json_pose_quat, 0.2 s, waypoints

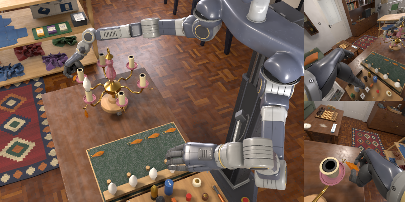R 613 -543 112, 4 34 -94, 91 -41 -10, 8, tips 18 30 107, 19 62 108, 6 45 63, -10 43 56, -22 41 51. L 486 309 432, -7 -41 -91, -85 50 -16, 96, tips 15 12 123, 21 -106 124, 4 -106 125, -13 -107 122, -28 -104 102. Base. Camera 830 738 1217, -32 -62 -72, -89 45 0
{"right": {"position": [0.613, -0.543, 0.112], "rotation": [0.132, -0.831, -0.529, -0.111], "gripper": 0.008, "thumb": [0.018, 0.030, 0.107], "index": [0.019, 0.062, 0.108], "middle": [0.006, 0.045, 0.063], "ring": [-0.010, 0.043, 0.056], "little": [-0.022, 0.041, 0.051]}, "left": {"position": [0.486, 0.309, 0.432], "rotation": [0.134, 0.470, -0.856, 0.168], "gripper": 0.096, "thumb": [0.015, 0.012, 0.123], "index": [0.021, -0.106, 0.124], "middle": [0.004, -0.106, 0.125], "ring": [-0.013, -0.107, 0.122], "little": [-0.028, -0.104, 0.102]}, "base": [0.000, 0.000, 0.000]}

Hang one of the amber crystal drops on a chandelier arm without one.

{"right": {"position": [0.609, -0.540, 0.108], "rotation": [0.133, -0.831, -0.529, -0.111], "gripper": 0.000, "thumb": [0.018, 0.035, 0.104], "index": [0.020, 0.055, 0.105], "ring": [-0.010, 0.043, 0.055], "little": [-0.021, 0.041, 0.052]}, "left": {"rotation": [0.134, 0.470, -0.856, 0.169]}}
